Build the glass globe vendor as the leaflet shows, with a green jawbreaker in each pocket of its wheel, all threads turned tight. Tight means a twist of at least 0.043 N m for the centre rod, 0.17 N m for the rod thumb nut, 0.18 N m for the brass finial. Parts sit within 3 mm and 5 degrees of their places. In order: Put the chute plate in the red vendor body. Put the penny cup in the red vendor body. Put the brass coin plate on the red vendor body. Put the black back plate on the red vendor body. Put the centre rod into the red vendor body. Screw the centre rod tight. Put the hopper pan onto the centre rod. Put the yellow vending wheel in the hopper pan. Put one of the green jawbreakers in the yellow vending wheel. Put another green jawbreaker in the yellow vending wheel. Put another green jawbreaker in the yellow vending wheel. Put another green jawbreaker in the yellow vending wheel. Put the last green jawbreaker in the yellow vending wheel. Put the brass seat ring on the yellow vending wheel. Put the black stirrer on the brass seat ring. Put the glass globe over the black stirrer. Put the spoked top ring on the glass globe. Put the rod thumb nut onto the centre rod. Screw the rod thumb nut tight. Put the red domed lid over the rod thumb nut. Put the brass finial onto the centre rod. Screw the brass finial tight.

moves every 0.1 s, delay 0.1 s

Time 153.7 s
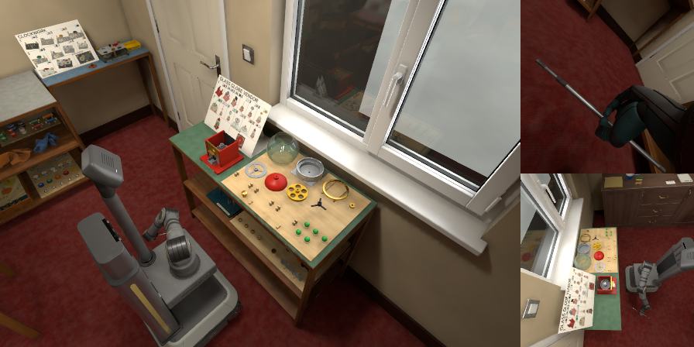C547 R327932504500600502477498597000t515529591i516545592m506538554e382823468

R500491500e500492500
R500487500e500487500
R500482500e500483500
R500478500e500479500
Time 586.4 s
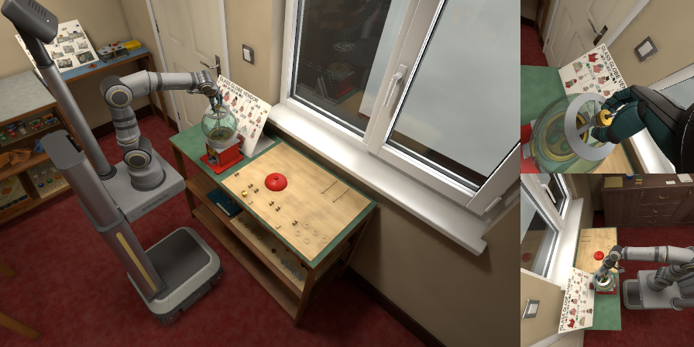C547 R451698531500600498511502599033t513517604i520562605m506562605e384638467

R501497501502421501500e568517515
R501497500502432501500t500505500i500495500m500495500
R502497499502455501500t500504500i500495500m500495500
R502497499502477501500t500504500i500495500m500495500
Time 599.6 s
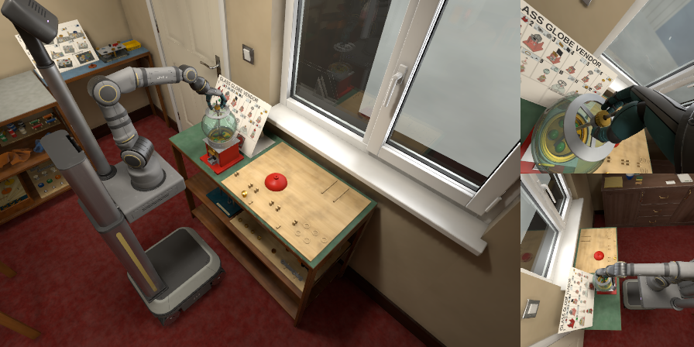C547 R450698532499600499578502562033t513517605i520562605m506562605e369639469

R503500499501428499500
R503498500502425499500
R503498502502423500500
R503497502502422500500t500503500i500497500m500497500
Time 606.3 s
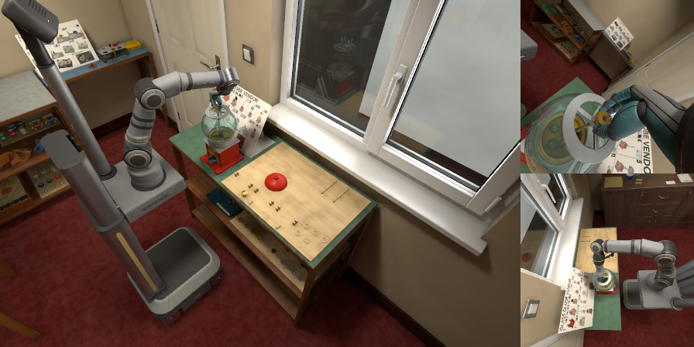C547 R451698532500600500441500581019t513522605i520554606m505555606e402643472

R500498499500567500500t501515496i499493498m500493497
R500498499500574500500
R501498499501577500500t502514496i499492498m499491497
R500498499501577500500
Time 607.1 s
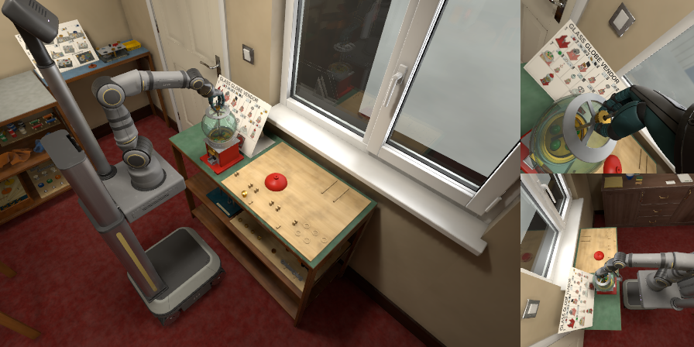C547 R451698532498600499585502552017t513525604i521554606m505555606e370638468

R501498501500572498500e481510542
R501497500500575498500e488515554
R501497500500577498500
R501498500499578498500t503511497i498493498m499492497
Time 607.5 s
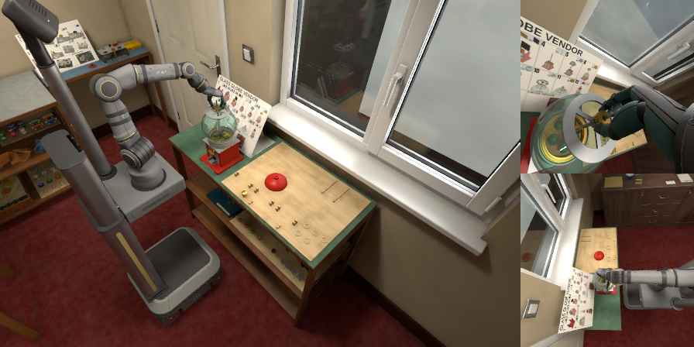C547 R451698532499600501596501474017t513525604i521553606m506555606e364642483

R501499500499578499500t501505499i499497499m500496499
R501501500499576500500t499500500i500501500m500501500
R501502500499558501500t499499500i500501500
R501503500499535501500t500499500i500502500m500502500
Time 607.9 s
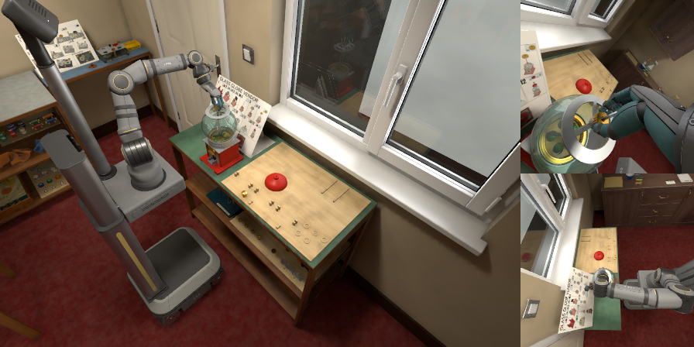C547 R451697532501600500556500417020t512523605i521555606m505557606e370655507

R500502499t500498500i500503500m500502500
R500501499500504501500t500496500i500505500m500504500
R500500499501483500500t500493500i500507500m500505500
R501499499501458500500t501495500i499505500m500504499
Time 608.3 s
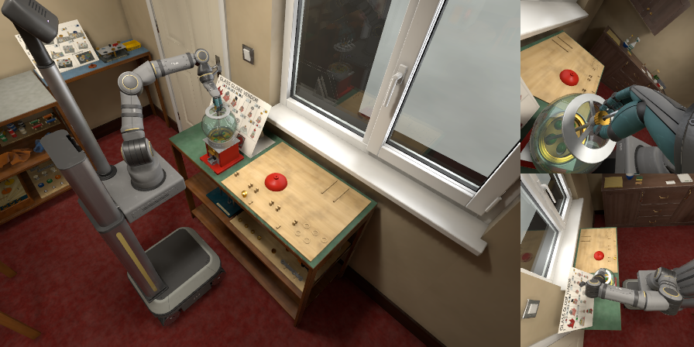C547 R451698532500600500548500412028t512519605i521560606m505560606e372657509

R500498498500438500500m500502499
R500499498500428500500
R500501499499424500500
R501504500499423500500
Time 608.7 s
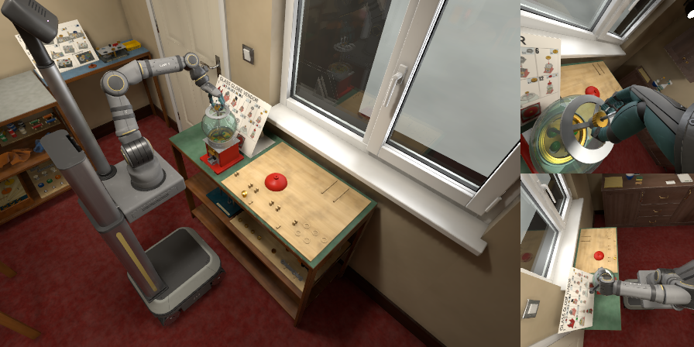C547 R451696532500600501594500465033t513517605i520563606m505562605e364644489

R501506500499425500500
R501507501499427500500
R501504500499429500500
R502502500500430499500
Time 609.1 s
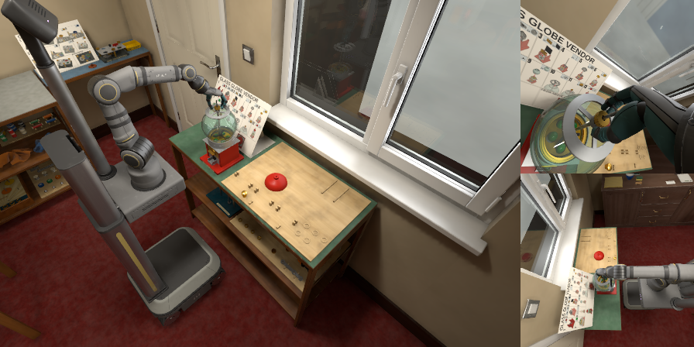C547 R450698532499600499585502553033t513517605i520563606m505562605e368639470

R503501499501429499500
R503500500501426499500
R503498501502424499500
R503497502502422500500
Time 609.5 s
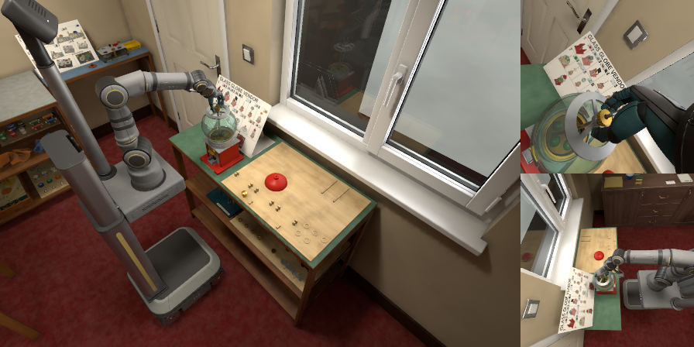C547 R450699531500600498531502595033t513517605i520563606m505562605e380638466

R502497501502422500500t500506500i500493500m500495500
R502497501502421501500
R501498500502432501500i500493499m500495500
R501498499501455501500t500505500i500493499m500495500
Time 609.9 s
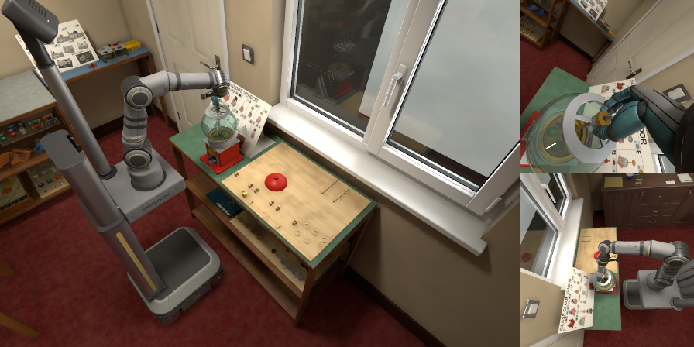C547 R451698532501600499451501587023t513522605i520556606m505558605e400642472

R501498499501477501500i500494500m500495500
Rt499499500i500499500m500495500
R500499499500508501500t500503499i500498499m500499499
R500499499500532500500t500509497i499495498m500497498
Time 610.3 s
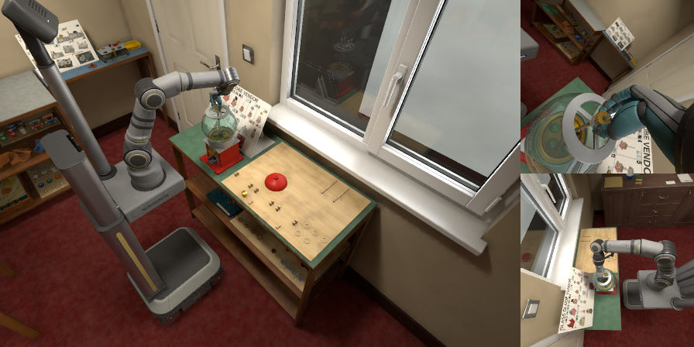C547 R451698532500600500439500579019t513523605i521555606m505554605e404644473

R500499499500554500500t501513497i499493498m500496498
R500498499500568500500
R500498499501575500500
R500498499501577500500t503513496i498492498m499495498
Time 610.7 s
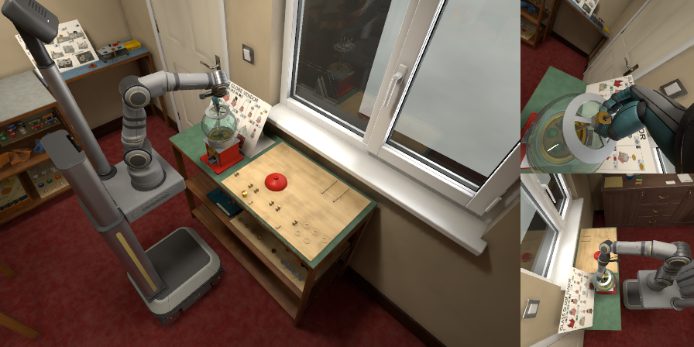C547 R451698532500600499495501600017t511524604i521554605m506554605e388639468

R500498499501577499500t504514496m499494498
R500498499501574499500t504515495i498491497e449501499
R500497500502572498500t505514496m500493497e455504513
R500498501501571498500t505513496
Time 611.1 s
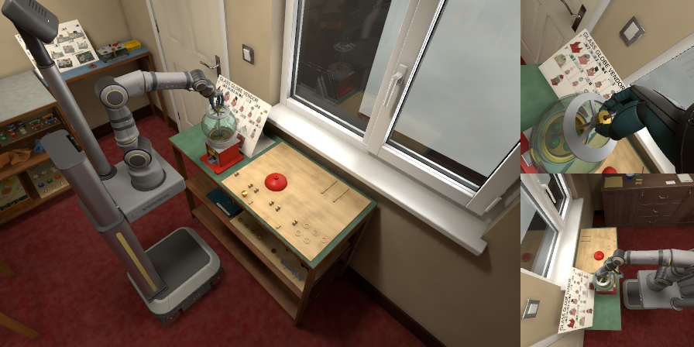C547 R451698532498600499570502572016t511526604i520555606m505554605e372638467

R501498501500571498500e473508535
R501498501500573498500
R501497500500576498500e489516557
R501497500500578498500t508513496
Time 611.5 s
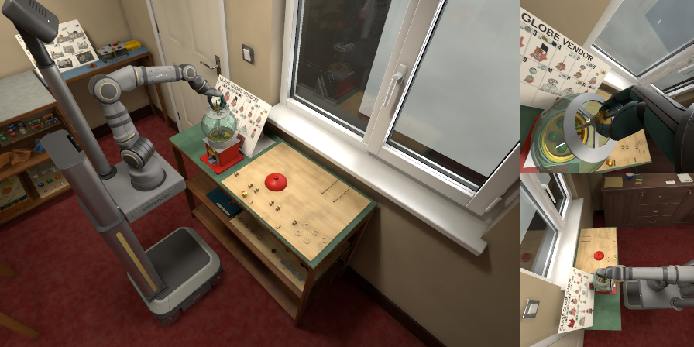C547 R451698532498600500600502502016t509526604i520554605m505555605e365641479

R501498500499579498500
R501500501499579500500
R501501501499575500500t510514496i498490497
R501502501499555501500
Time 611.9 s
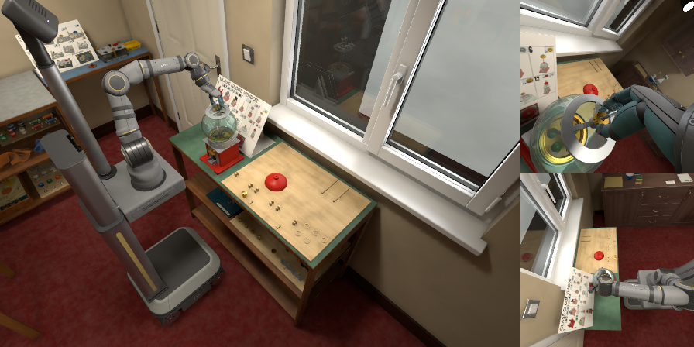C547 R451697532501600501567500426016t511525604i521554605m505554605e367652503

hold
R501502500
hold
Rt511514496
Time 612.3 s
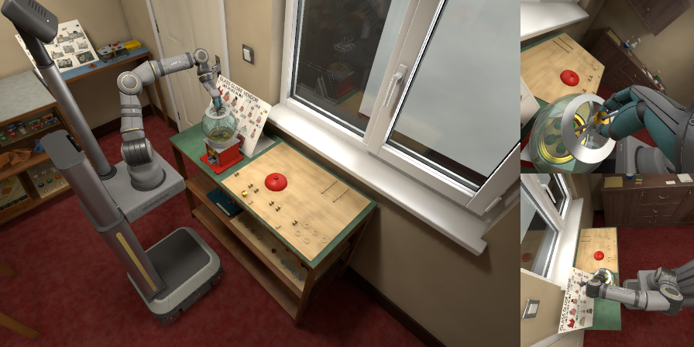C547 R451698532500600500545500411016t509525604i521553605m505554604e372657510

hold
Rt508511497i498493498m500495499
Rt503504499i499498499m500498499
Rt500499500i500501500m500501500
Rt500499500i500501500
Rt501498500i500502500m500502500
Rt501498500i500502500m500502500
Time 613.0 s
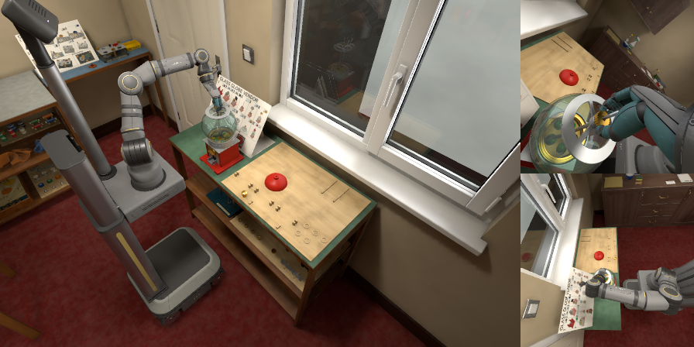C547 R451698532500600500545500410021t509522604i521556605m505556605e372657510

Rt502494500i500507500m500506500
Rt503494500m500507500
Ri499505500m500504500
hold
R501500499500497500500t501499501m500500501
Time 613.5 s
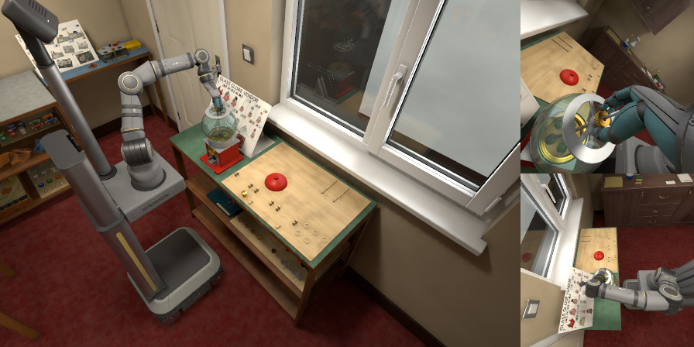C547 R451698532500600500545500411032t511517604i520562605m505562605e372657510

R501499499500479500500
R501499499500459500500
R500499500500442500500t501500500e476463445
R500499500500434500500
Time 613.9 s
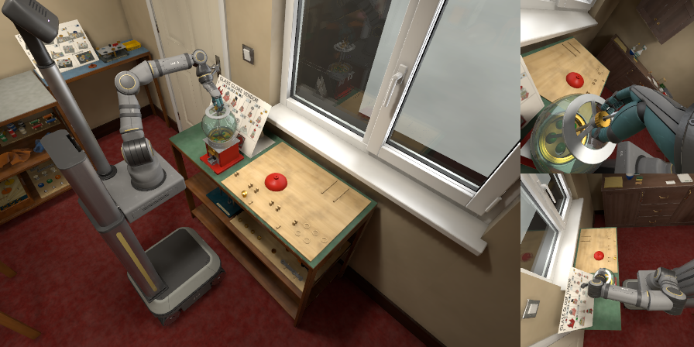C547 R451697532500600500572500431033t512516605i520562605m505562606e367651502

R500501500500431500500
R500504500500434500500t500504500i500497500m500497500
R501506501499452500500t500506500i500495500m500494500
R501506502499472500500i500495500
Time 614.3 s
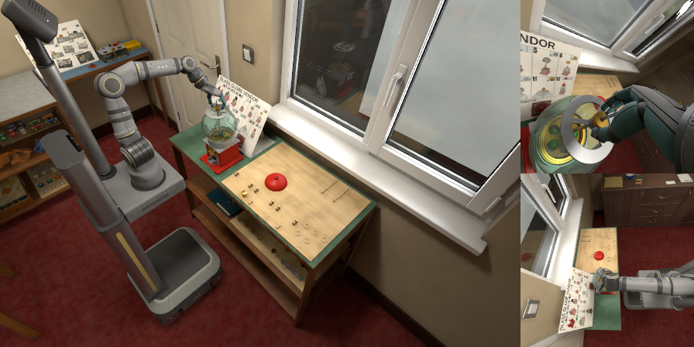C547 R451697532500600501599500488030t513518605i520561605m505560606e366641479

R501503502t500505500i500495500m500494500
Rt500505500i500495500m500494500
Ri500495500m500499500
Rt500499500i500495500m500500499
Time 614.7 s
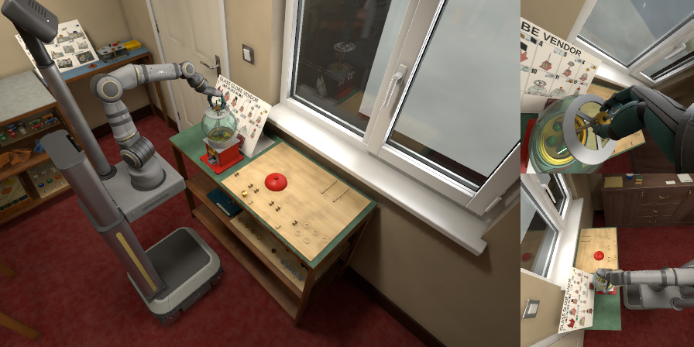C547 R451698532500600500600500504020t513523605i520555606m505555606e367640477

Rt501509498i499496499m500494498
Rt501516495i499494498m500490497
Rt502518494i499493497m500490496
R500500500500502500500t502518494i499492497m499490496
R500499500500513501500e499503511
R501499500500525501500
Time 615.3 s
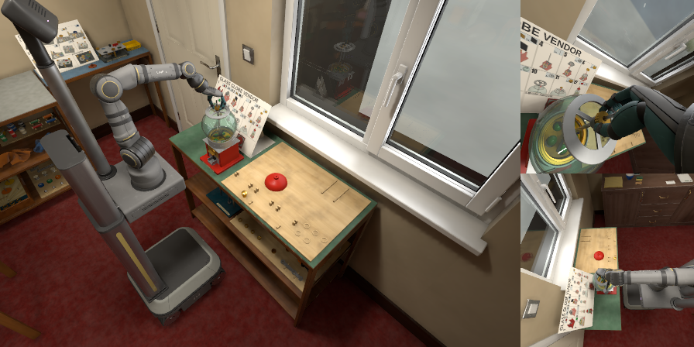C547 R451698532500600500600500503017t513525604i520554605m505554606e366640478

R501499500500535500500
R501499500500540500500
R501499500500542500500
R501500500500542500500t507519494i498491497m500488495
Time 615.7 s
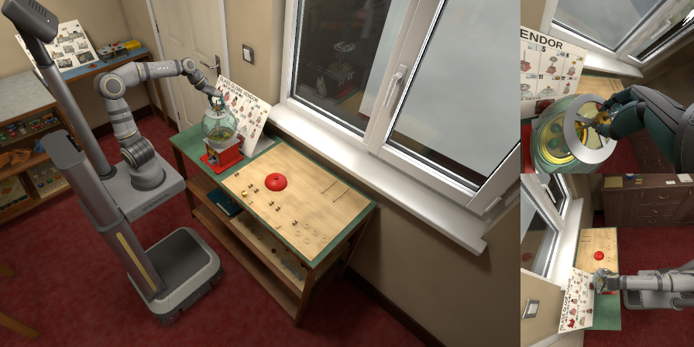C547 R451698532500600500594500467016t509525604i520553605m505554606e366644489

R501500500500542500500t509521493i498491497m500487495
R501500500500542500500t511523492i498490497m499486494
R501500499500542500500t511524491m499485493
R500500498500540501500t509523491m499484493
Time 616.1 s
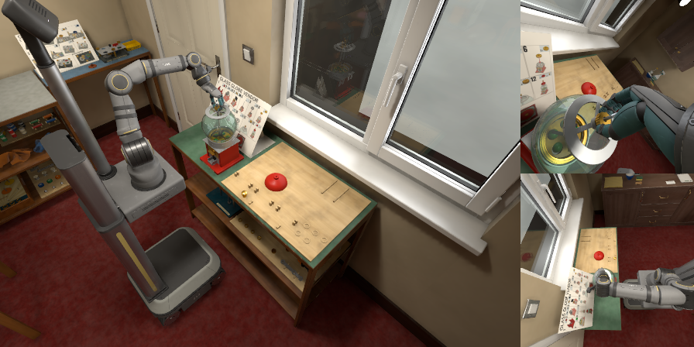C547 R451698533500600500566500425015t509526604i520551605m505556606e369652503

R499500498500529501500
R499500498500517501500
hold
Rt510523491i498493497m498483492
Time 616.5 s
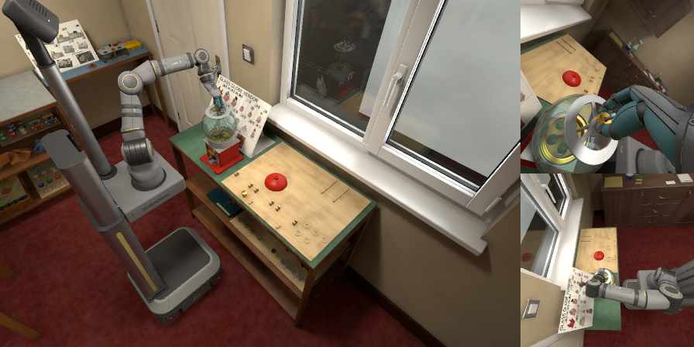C547 R452698533500600500546500411015t509526604i520550605m507556606e373657509

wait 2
Rt506512497i499496499m499491497
Rt499500500i500500501m500500501
Rt500499500i500501500m500501500
Rt501499500i500502500m500501500
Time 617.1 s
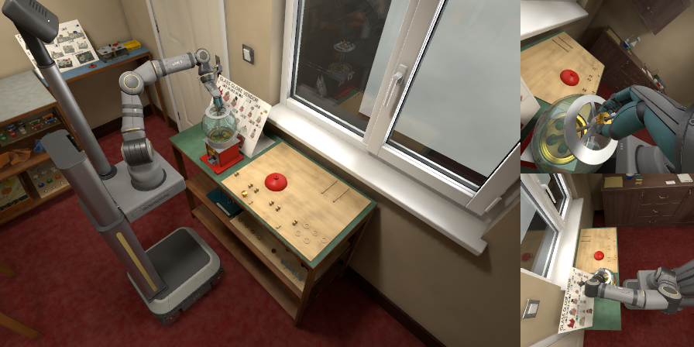C547 R451698532500600500544500410018t508524604i521552605m507558607e373657510

Rt501498499i500502499m500501499
Rt501498500i499502500m500502500
Rt502492500i500509500m499507499
Rt503493500i500510500m499505499
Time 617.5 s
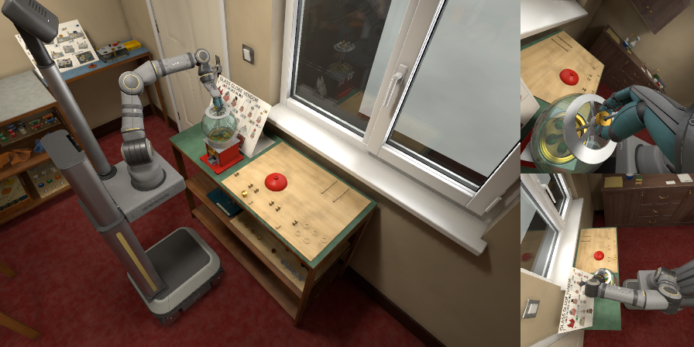C547 R451698532500600500544500410029t510519604i521558605m507562606e373657509

Ri499508500m499502499
Rt502499500i499502500
R501500500500488500500
R501499500500468500500e482479473
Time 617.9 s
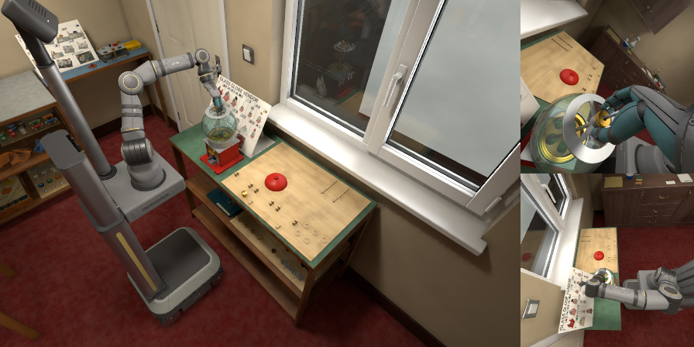C547 R451698532500600500550500413034t512517604i520563605m506563606e373656509

R500499499500449500500
R500499499500438500500
R500500499500433500500
R500502500500432500500
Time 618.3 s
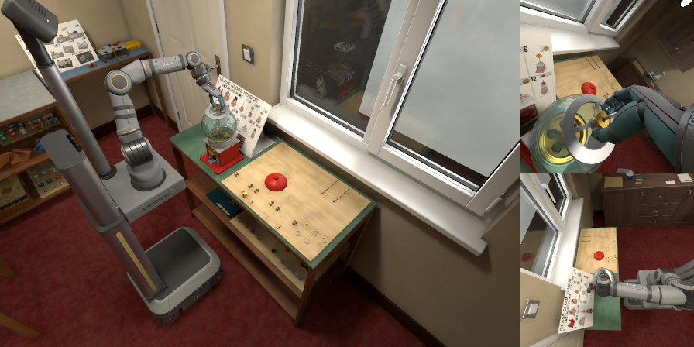C547 R451697532500600500588500453033t512517604i520563605m506563605e366645492

R500505500500442500500t500505500i500496500m500494499
R500506501499462500500
Ri500496500m500495500
Rt500503500i500496500m500496500
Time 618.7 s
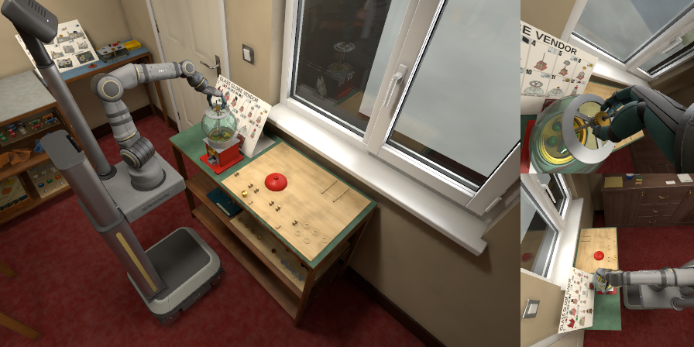C547 R451698532500600500600500503024t513521604i520558605m506557605e367640477

Rt500503500i500496500m500496500
Rt500503500i500496500m500495500
Rt500504500i500496500m499501500
Rt500499500i500496500
Rt500499500i500500501m500498499
Rt501510497i499497499m500493498
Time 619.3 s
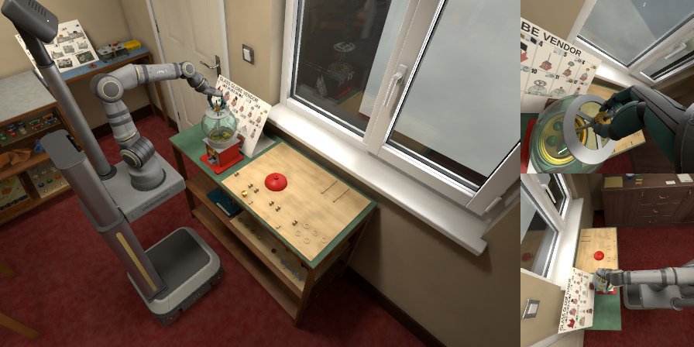C547 R451698532500600500600500503020t513523604i520554606m505556605e367640476

Rt502519494i498492497m500489496
Rt502517495
R501500499500505500500t501518494i499492497m499489496
R501500499500517500500
R501499499500529500500t501518494e504505521
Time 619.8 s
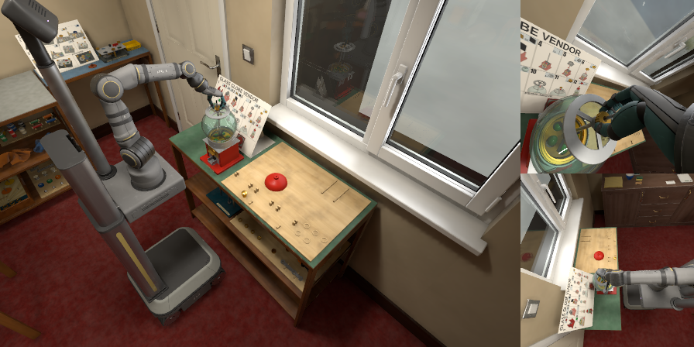C547 R451698532500600500600500498016t512525604i520552605m505555605e367640477

R501499499500537500500t502520493i498492497m500488495
R501499499500541500500t504523491i498491497m499486494
R501500498500542500500t506525490i498490497m499484493
R501500498500543500500t508525490
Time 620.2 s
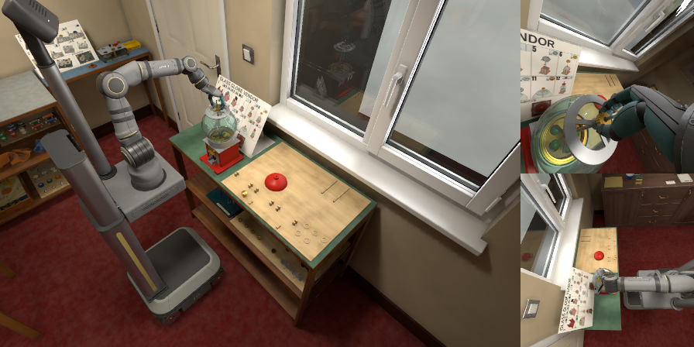C547 R451698533500600500591500458015t507526603i520551604m505556606e367644489

R501500498500543500500t510525490
R501500498500543501500t512524490m499483492
R500500497500543501500t514525490
R500500497500537501500
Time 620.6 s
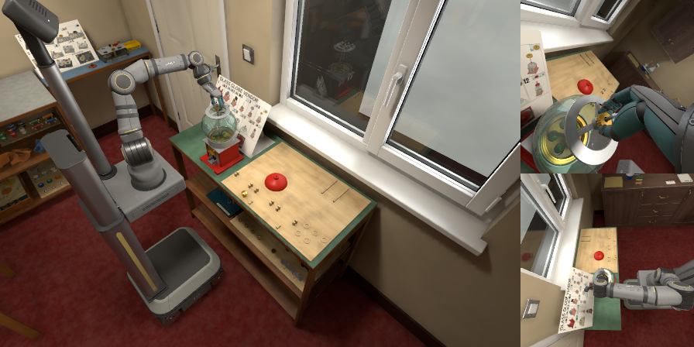C547 R451698533500600500563500422013t504527603i521550604m506556606e370652503

R499500498500525500500t516525490
hold
Rt519525489m498482492
hold
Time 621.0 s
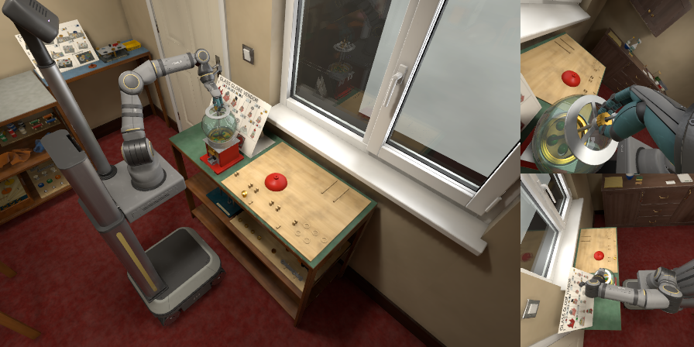C547 R452698533501600500546500411013t504527603i521549604m507556605e373656509

hold
Rt514521492i498494497m498485493
Rt507508498i499498499m499494498
Rt500499500i500501500m500500501
Rt500499500m500501500
Rt501498500i500502500m500501499
Rt501498500i500503500m500502499
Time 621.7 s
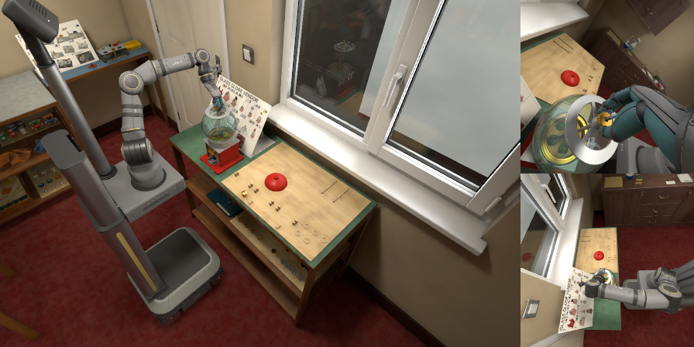C547 R452698533500600500545500411017t503525603i522550604m507558606e374656509

Rt502494500i500507500m500504499
R499499498t505492501i499511501m499506500
Rt506493501i498511501m499503500
Rt506496501i498505501m499500500
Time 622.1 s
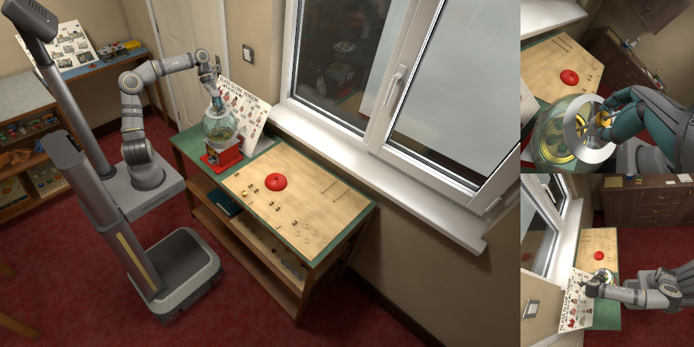C547 R451698532500600500545500411030t507519603i521560605m506563605e373656509

Rt504499501
hold
hold
R501494499t501500500
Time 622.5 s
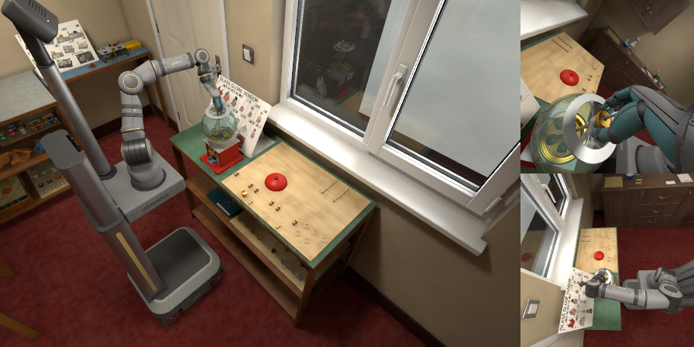C547 R451698532500600500545500410033t512516605i520562606m506562605e373656509

R501486499
R501474499
R501465500
R501466500
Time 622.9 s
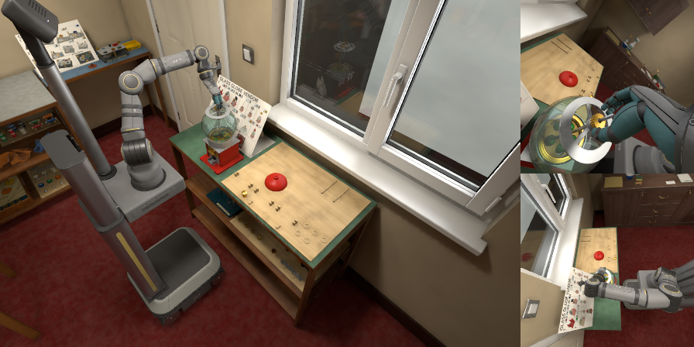C547 R451690532500600500545500411033t512516604i520562606m506562605e374655508

R501472499
R501482499
hold
hold
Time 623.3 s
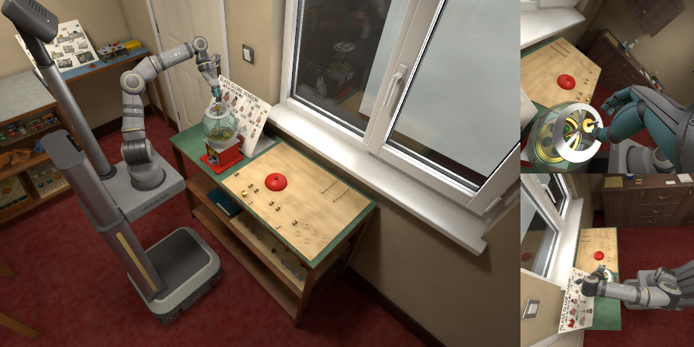C547 R451685532500600500545500411033t512516604i520562606m506562605e376655508

hold
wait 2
R501498499501500500500
R501493497502499499500
R502484495504498497500
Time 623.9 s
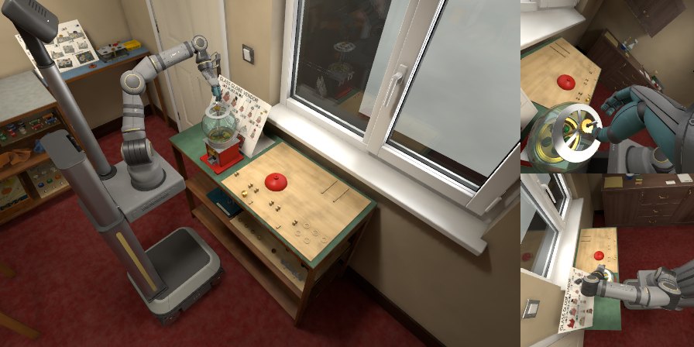C547 R451684532501600501545500411033t512516604i520562606m506562605e376654507

R502475492506496495500
R503466489508495493500
R505458483510494491500e488484476
R508453477512493490500e487482471
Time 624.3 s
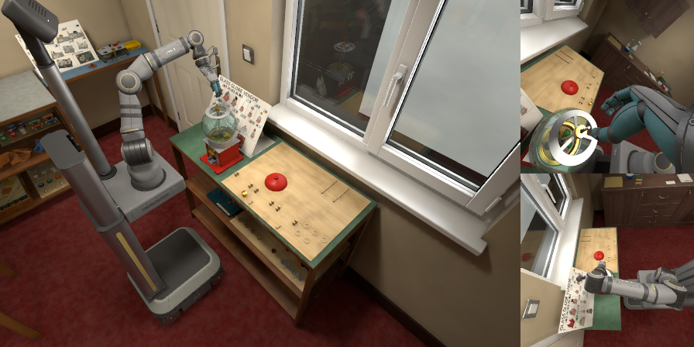C547 R452674529507599509549504413033t512516604i520562606m506562605e374650502

R512450469515492490500e487481466
R516451462516492490500e490479460
R522456453517492491500e495480456
R529466446517493493500e502481453
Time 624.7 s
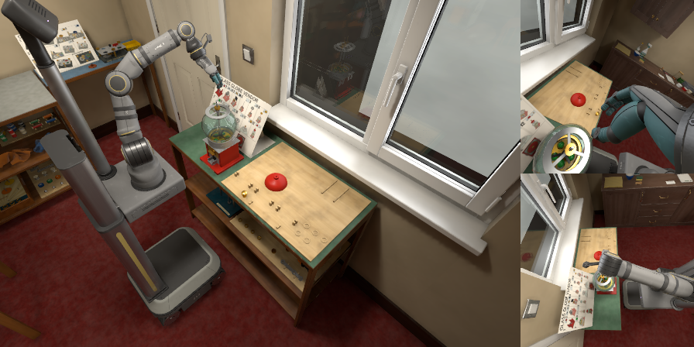C547 R456658519517595526558512419033t512516604i520562606m506562605e370644490

R538480441516493496500e510483451
R546497439515494499500e518485452
R552517439513495502500e526488454
R557538442510496504500e534493459
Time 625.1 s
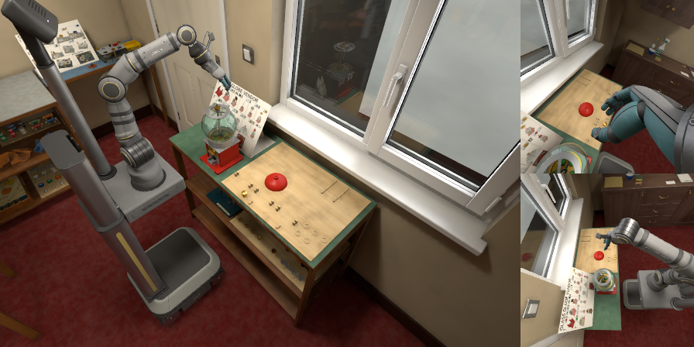C547 R469654501517588544564524427033t512516604i520562606m506562605e374639474

R565559447505496506500e545498465
R576577454498497505500e559504473
R582591464492498503500e568510483
R580600476487497501500e572518493
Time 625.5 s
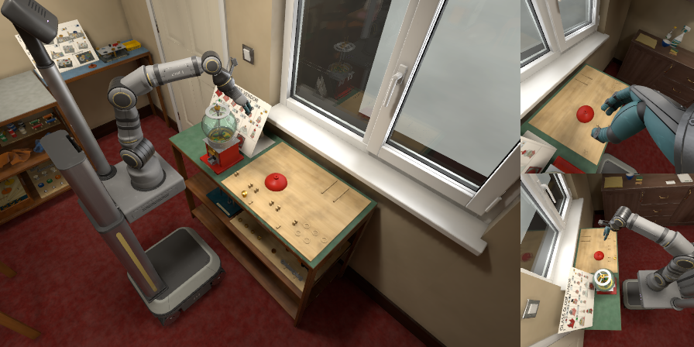C547 R491675485510588546565529430033t512516604i520562606m506562605e391639464

R572606488483494500500e570525502
R561609497481491499500e565530510
R550608503480488499500e559534517
R538604509480485499500e551536522
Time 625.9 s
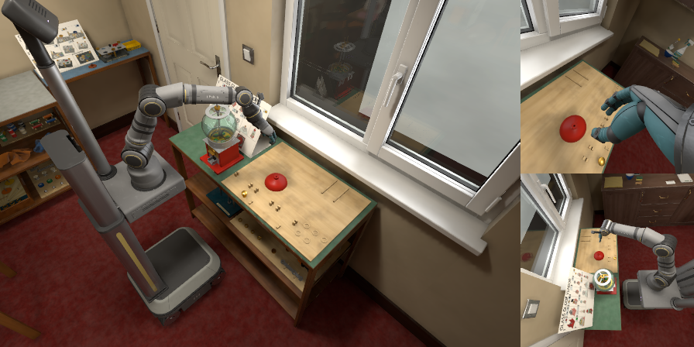C547 R511709481506595530571517431033t512516604i520562606m506562605e413648466

R528597512481484499500e543536525
R519588514483483500500e535535526
R512577514485483500500
R507565513487484500500
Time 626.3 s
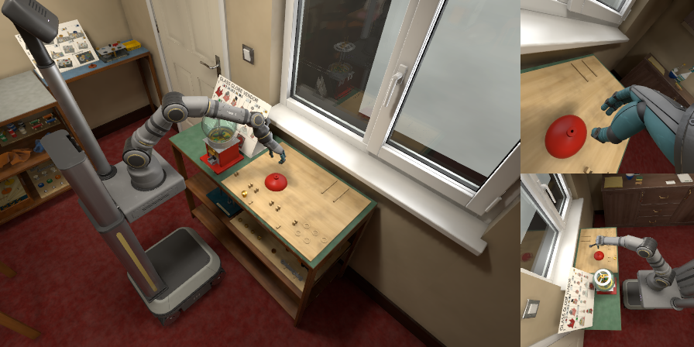C547 R519738485501599511582505443033t512516604i520562606m506562605e426659473

R503552511490487500500
R501538508492490500500
R500525505495493500500
hold
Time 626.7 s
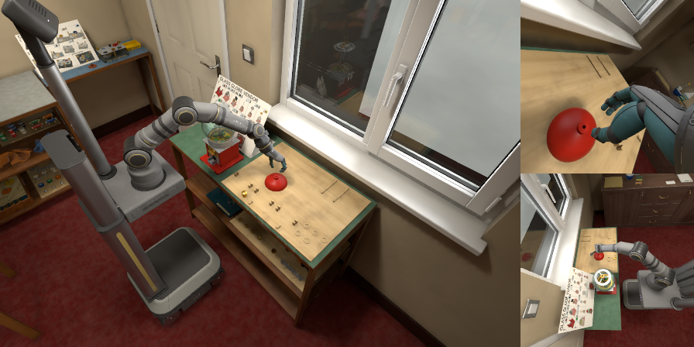C547 R520753487500600501589500454033t512516604i520562606m506562605e430666478

hold
R500502501
hold
R500500500
